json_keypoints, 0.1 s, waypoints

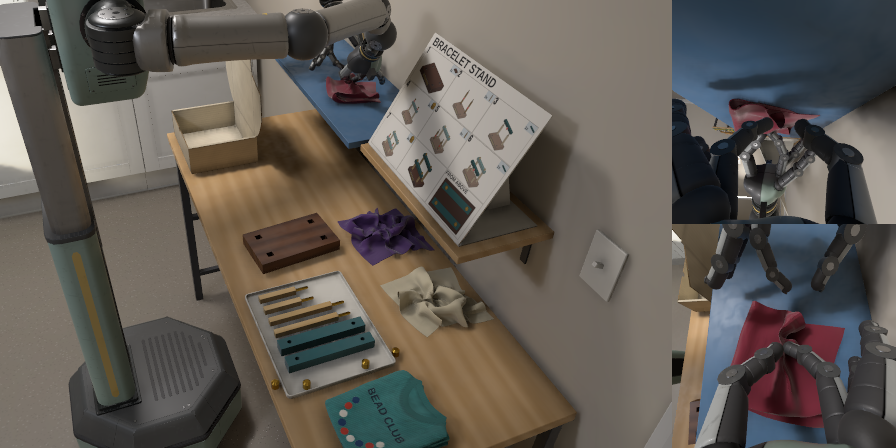R 687 22 371, 0 63 -78, 100 2 2, 0, tips 0 -9 145, 23 87 141, 0 6 148, -23 85 142. L 713 115 374, 1 -67 -74, 100 0 1, 24, tips 0 22 145, 23 -102 129, 0 -20 147, -23 -98 133. Base. Camera -4 -1436 1113, 33 72 -61, 92 -39 3
{"right": {"points": [687.2, -54.1, 464.3, 677.1, 21.3, 371.0, 697.1, 21.8, 371.3], "thumb": [0.0, -9.4, 145.4], "index": [23.0, 87.2, 140.6], "middle": [0.0, 6.2, 148.4], "ring": [-23.0, 85.1, 142.0]}, "left": {"points": [712.4, 195.2, 463.3, 735.3, 114.8, 374.4, 691.2, 114.6, 374.2], "thumb": [0.0, 21.7, 145.4], "index": [23.0, -102.2, 129.2], "middle": [0.0, -20.1, 146.8], "ring": [-23.0, -98.1, 133.1]}, "base": [0.0, 0.0, 0.000]}

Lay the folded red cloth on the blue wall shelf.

{"right": {"points": [687.2, -52.3, 482.2, 676.9, 22.2, 388.2, 696.9, 22.7, 388.5], "thumb": [0.0, 0.4, 141.6], "index": [23.0, 77.8, 144.8], "middle": [0.0, -12.4, 139.2], "ring": [-23.0, 82.1, 144.0]}, "left": {"points": [712.8, 194.8, 463.4, 735.7, 114.4, 374.5, 691.5, 114.2, 374.3], "thumb": [0.0, 21.9, 145.3], "index": [23.0, -102.3, 129.1], "middle": [0.0, -20.2, 146.8], "ring": [-23.0, -102.2, 129.1]}, "base": [0.4, 0.0, 0.000]}
